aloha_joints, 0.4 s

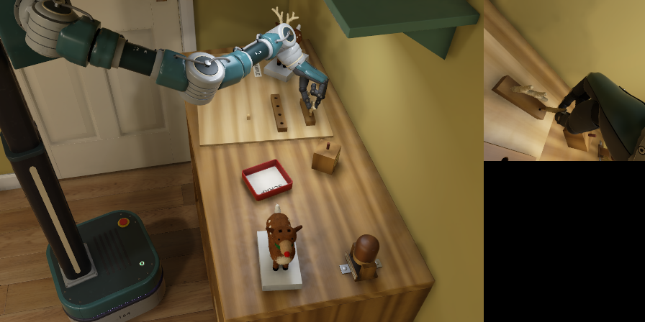R joints 64 30 -71 58 25 -78 51, 698 -304 80, -18 -37 -91, 90 -43 0, 0, tips 15 36 124, 16 54 125, 7 45 62, -10 43 56, -22 42 51. Torso joints 821. Base. Camera -16 -1207 1028, 32 61 -72, 88 -47 0
[1.118, 0.525, -1.238, 1.019, 0.428, -1.358, 0.887, 0.00, 0.015, 0.036, 0.124, 0.016, 0.054, 0.125, 0.007, 0.045, 0.062, -0.010, 0.043, 0.056, -0.022, 0.042, 0.051, 0.821, 0.000, 0.000, 0.000]

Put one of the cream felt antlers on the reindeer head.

[1.131, 0.577, -1.224, 1.082, 0.450, -1.363, 0.839, 0.00, 0.016, 0.044, 0.122, 0.017, 0.046, 0.122, 0.007, 0.045, 0.062, -0.010, 0.043, 0.055, -0.021, 0.041, 0.051, 0.821, 0.000, 0.000, 0.000]
